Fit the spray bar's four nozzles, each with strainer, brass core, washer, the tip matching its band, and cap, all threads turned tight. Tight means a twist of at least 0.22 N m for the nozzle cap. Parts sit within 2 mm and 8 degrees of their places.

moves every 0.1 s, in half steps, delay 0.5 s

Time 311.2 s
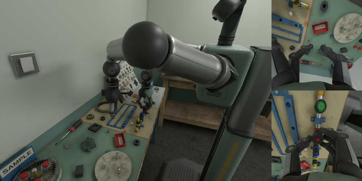C524 R518614440500600500596500472028t500479644i523515644m500525647r477514644e553513498 L473589386500600500493500400020t500519645i523398629m500482647r477398629e505501322

R507498501501604502500e499508503
R506498500499604503500e499498498
R506498500498604501500
R506498500500604500500e499500498
R506498498500606500500e498500496
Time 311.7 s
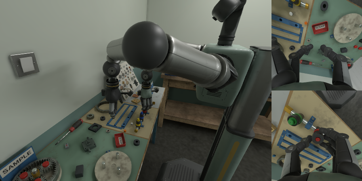C524 R518614441500600500530500405028t500480644i523515644m500525647r477514644e554512498 L473589386500600500493500400020t500519645i523398629m500482647r477398629e505501322

R506496498501604502500t500509497m500487497e498490490
R504498498501600502500e498500494
R503498497500588500500
R502496499498568501500
R502498499498540501500
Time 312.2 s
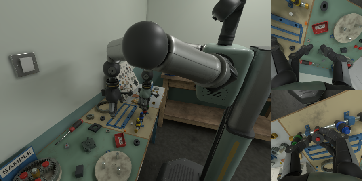C524 R519614441500600500436500423028t500480644i523515644m500525647r477514644e554512499 L473589386500600500493500400020t500519645i523398629m500482647r477398629e505501322

hold
Rt500509498m500488497
hold
Rt500506498m500491498
Rt500502499m500497499
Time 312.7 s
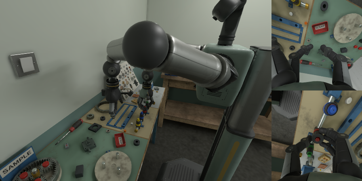C524 R519614440500600500400500490028t500479644i523515644m500525647r477514644e553514499 L473589386500600500493500400020t500519645i523398629m500482647r477398629e505501322

R502498499500498500500t500500499m500501500e499490492
R502498499500494500500t500500499i500501500r500501500e499490492
R503498501500488500500t500500499i500502500m500501500r500502500e499498498
R503498501500476500500t500499500m500501500
R503498503500458500500t500497500i500504500m500503500r500504500
R503498503500430500500t500492500i500509501m500506500r500510501
R502498504500406500500i500510502r500511502e501474487
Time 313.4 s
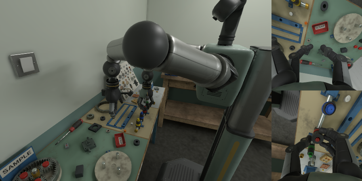C524 R519614440500600500400500492030t500478645i523515644m500525647r477514644e553514499 L473589386500600500493500400020t500519645i523398629m500482647r477398629e505501322

R502498504502396499500i500509502m500503500r500510502
R502498504502392499500t500497500m500500499
R501498502500392500500m500498499r500504500e502472484
R501498502500392500500i500502500r500502500
R501498502499392498500e503466475
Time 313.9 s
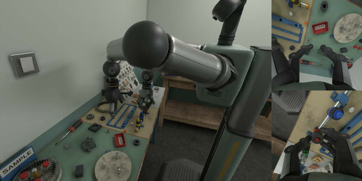C524 R519614440500600500409500458036t500475645i523519645m500529647r477518645e554512498 L473589386500600500493500400020t500519645i523398629m500482647r477398629e505501322

R501500502499392498500
R500498500500392500500
R502498499500392500500
R502498499502390499500e503470471
R502498499502394499500e502482478
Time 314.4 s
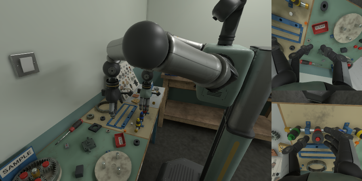C524 R518613441499600500487500401043t500469645i523528646m500530646r477528646e554503494 L473589386500600500493500400020t500519645i523398629m500482647r477398629e505501322

R502498499500392500500
R502500499499390498500e499502498
R502498499499392498500e496512506
R502498499500394500500e498504501
R504498498500394500500e497504499
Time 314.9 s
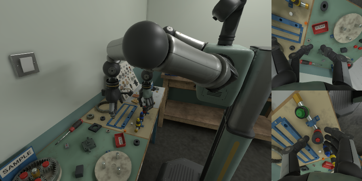C524 R518614440500600500578500437043t500469645i523529646m500530646r477529646e555495488 L473589386500600500493500400020t500519645i523398629m500482647r477398629e505501322

R506498498502392499500e497506497
R504498498500390500500e498504496
R504498498500392500500e499502498
R504498500500394500500e498500496
R504500500499394498500e497502499
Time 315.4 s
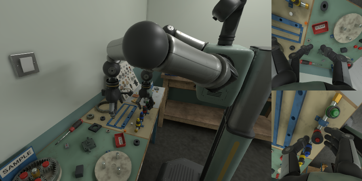C524 R518614440500600499594500534043t500469645i523529646m500530646r477529646e556494487 L473589386500600500493500400020t500519645i523398629m500482647r477398629e505501322

R505500502501394497500e500498494
R505498502500394500500t500501500i500499500r500499500e499502498
R504498500500406500500t500504500i500495500m500496500r500496500
R505498502500424500500t500508500i500492500m500492500
R503498503500444500500t500506500i500495500m500490500r500496500
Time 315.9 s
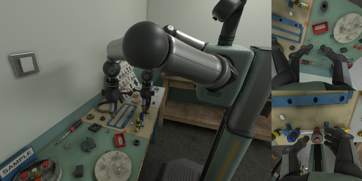C524 R518613439500600500520500598043t500469645i523529646m500530646r477529646e556494486 L473589386500600500493500400020t500519645i523398629m500482647r477398629e505501322

R503498501500466500500i500495500m500496500r500496500
Rt500504500i500496500m500501500r500496500
R504500500500504500500t500499500r500496500
R502498499500524500500t500501500i500499500m500498500r500501500
R502498499500542500500t500505498i500499499m500494499r500499499
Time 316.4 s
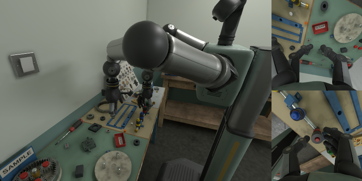C524 R519614440500600500435500576037t500472645i523525646m500527646r477526646e556492485 L473589386500600500493500400020t500519645i523398629m500482647r477398629e505501322

R502500499500562500500t500512497i500496499m500492499r500496499
R502500499499582503500t500513496i500495498m500492498
R501498502499594503500t500511497m500491498r500495499
R501498502501600502500i500496499m500489498r500496499
R499498503500604500500t500510497
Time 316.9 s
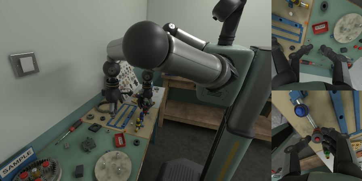C524 R519613440500600500430500571032t500475645i523520646m500525646r477521646e556492484 L473589386500600500493500400020t500519645i523398629m500482647r477398629e505501322

R499498503500604500500
R502500504501604502500t500511497m500489497
R502498504499604503500r500499500
R502498504499604503500
R502500504500604500500
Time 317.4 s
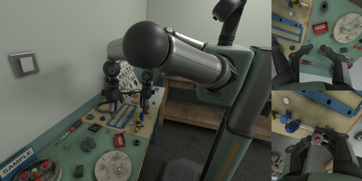C524 R518614439500600500499500600028t500479644i523515645m500525647r477517645e555498489 L473589386500600500493500400020t500519645i523398629m500482647r477398629e505501322

R503498503500602500500t500509497r500501500e498526510
R503498503501602502500t500508498i500501501m500491498r500501501
R504500505501606502500t500507498r500502501e499510503
R506498504499604503500t500506498i500502501e500500500
R505498502499602503500m500492498
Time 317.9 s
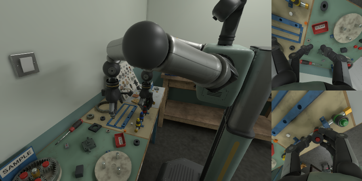C524 R518614440500600500583500555028t500479645i523513644m500524647r477515645e554507495 L473589386500600500493500400020t500519645i523398629m500482647r477398629e505501322

R505500502498604501500t500505498r500501500e499502498
R505500502500606500500i500501500
R505498502501606502500r500501500e498500496
R505498502499602503500m500491498e500500500
R507498501498602501500t500507498i500499500m500490498r500499500e500492496
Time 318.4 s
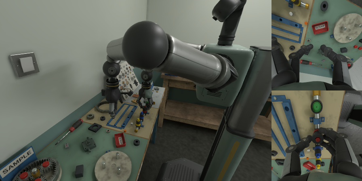C524 R518614440500600500592500462028t500479645i523515645m500525647r477516645e553511497 L473589386500600500493500400020t500519645i523398629m500482647r477398629e505501322

R506500500498604501500t500508498
R504498500500604500500e498502494
R504498500500606500500i500499500r500499500e498500494
R506500498501604502500t500507498m500491498e498498496
R506500498499606503500t500506498r500501500e498500496
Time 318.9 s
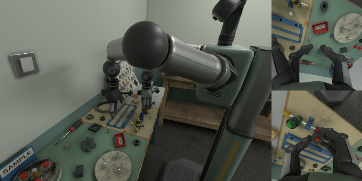C524 R518614441500600500519500402028t500478645i523516645m500525647r477517645e554512498 L473589386500600500493500400020t500519645i523398629m500482647r477398629e505501322

R504498498499602503500t500504498i500501500m500492498
R504498498500588500500t500503499
R502500499500568500500i500502500r500501500
R502498499500538500500t500504499i500501500m500491498
Rt500506498m500490498
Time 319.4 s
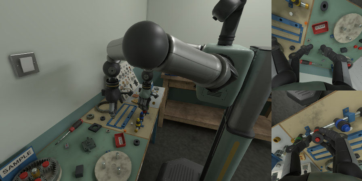C524 R519614440500600500429500430028t500479645i523514645m500525647r477516645e554512498 L473589386500600500493500400020t500519645i523398629m500482647r477398629e505501322

R504500500500502500500t500508498i500499500r500499500
hold
R503498501m500490497
Rt500505499m500492498
R503498501500498500500t500502499m500497499
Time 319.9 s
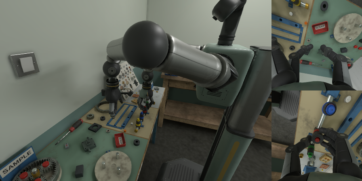C524 R519614440500600500400500493029t500478645i523516645m500525647r477517645e553516499 L473589386500600500493500400020t500519645i523398629m500482647r477398629e505501322

Rt500499500i500501500m500501500r500501500
R503500501500496500500i500502500r500502500
R503500501500490500500t500499500m500501500e500490494
R503498501500474500500t500499500i500502500m500501500r500502500e500488496
R503498501500456500500t500497500i500504500m500503500r500504500
R503498501500430500500t500492500i500510501m500506500r500508501
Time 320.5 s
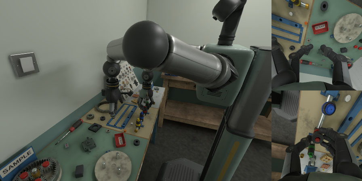C524 R519614440500600500400500493029t500479645i523515645m500525647r477516645e553516499 L473589386500600500493500400020t500519645i523398629m500482647r477398629e505501322

R502498504500406500500t500492500i500511501r500509501e502472488
R502498504500394500500t500494500m500502499r500508501
R501498502500392500500m500499499
R500498500499392498500m500498499e501470480
R501498502501390497500i500502500m500498500
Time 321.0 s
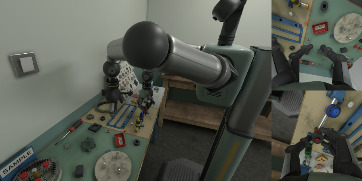C524 R519614440500600500404500473033t500477645i523517645m500527648r477519645e553514498 L473589386500600500493500400020t500519645i523398629m500482647r477398629e505501322

R501498502500390500500i500501500
R501500502500392500500m500499500
R500498500500392500500e503470475
R502498499499392498500
R502498499500394500500
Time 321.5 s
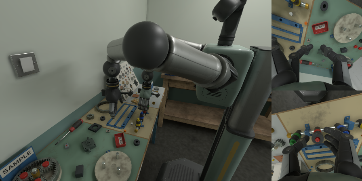C524 R519614440500600500466500406043t500469645i523528646m500530647r477528647e554506495 L473589386500600500493500400020t500519645i523398629m500482647r477398629e505501322

R502500499500392500500
R500498500502392499500e499488483
R502498499502392499500e497500493
R504498498499392498500e500500494
R504498498499392498500e499504498
